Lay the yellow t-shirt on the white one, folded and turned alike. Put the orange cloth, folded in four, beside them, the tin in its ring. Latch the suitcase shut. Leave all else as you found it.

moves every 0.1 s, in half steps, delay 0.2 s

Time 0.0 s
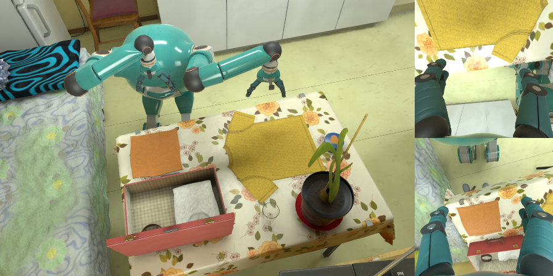C557 R429768491499600500600501502126t500425646i512574647m488574647e363733467 L546776484501600500400501499126t500575645i512426647m488426647e475734469

hold
E491504
E467513
E434526
E401538
E379547
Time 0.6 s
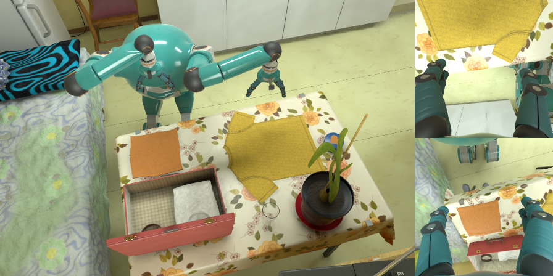C557 R429768491499600500600501502126t500425646i512574647m488574647e363733467 L546776484501600500400501499126t500575645i512426647m488426647e475734469

E371550
E378547
E401538
E435525
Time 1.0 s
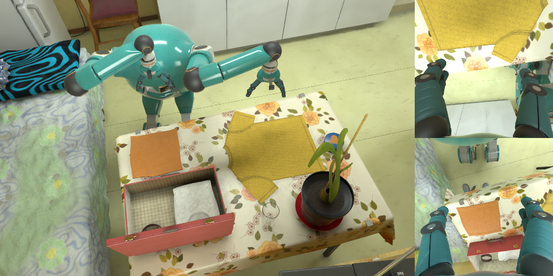C557 R429768491499600500600501502126t500425646i512574647m488574647e363733467 L546776484501600500400501499126t500575645i512426647m488426647e475734469

hold
hold
hold
hold
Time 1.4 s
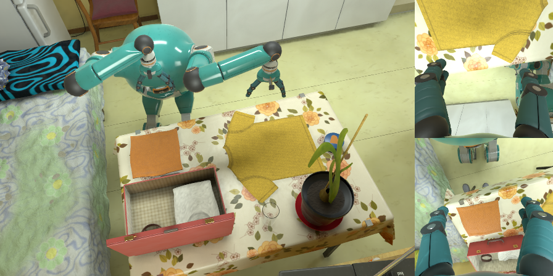C557 R429768491499600500600501502126t500425646i512574647m488574647e363733467 L546776484501600500400501499126t500575645i512426647m488426647e475734469

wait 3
R500496500 L500496500
R500488502e512510490 L500488500e505504495
R500480502e520512486 L500478502e508502492
R502472500e519500490 L502472502e510492494
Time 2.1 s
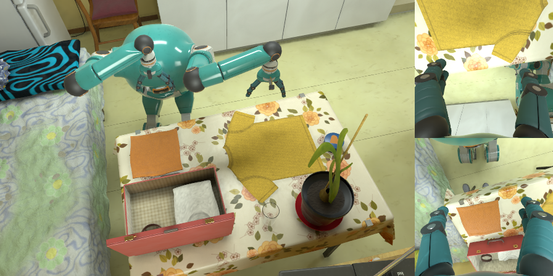C557 R429767491499600500600501502126t500425646i512574647m488574647e364734467 L546775484501600500400501499126t500575645i512426647m488426647e476734468

R500464500e515488495 L500464502e509482498
R500456502e515482497 L500454500498500500500e508476500
R500448502e516476502 L500448500e508470502
R500448500e514470503 L500448500e507468504
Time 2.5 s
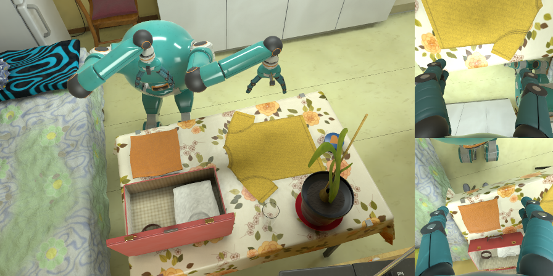C557 R429760491499600500600501502126t500425646i512574647m488574647e368732465 L546767484501600500400501499126t500575645i512426647m488426647e478731467

R500456500e505466505 L500454500e505468503
R500460500e501462506 L500460500e503468503
R500456500498500500500e500458508 L500456500e503466505
R500458500e498460508 L500458500e503466505
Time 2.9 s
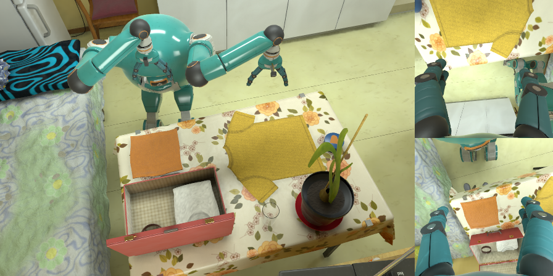C557 R429749491499600500600501502126t500425646i512574647m488574647e369724466 L546756484501600500400501499126t500575645i512426647m488426647e479723468

R500462500e498462508 L500462500e503468505
R500466500e499464506 L500466500e502470502
R500462500e496460507 L500462500e503468505
R500460502e498458510 L500460500498500500500e503466507
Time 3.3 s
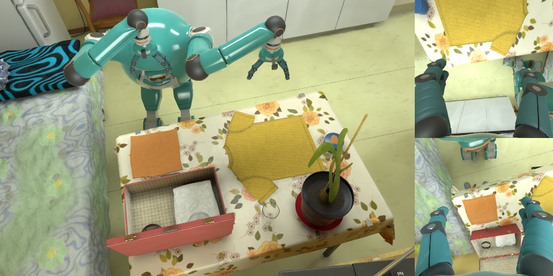C557 R429740491500600499600500502126t500425646i512574647m488574647e369716468 L546747484501600500400501499126t500575645i512426647m488426647e479716469

R500466502e498464508 L500464502e501470504
R500462500e498462508 L500460502e501466506
R500460500e498458510 L500460500e500462508
R500458502498500502500e497458512 L500458500e502462509
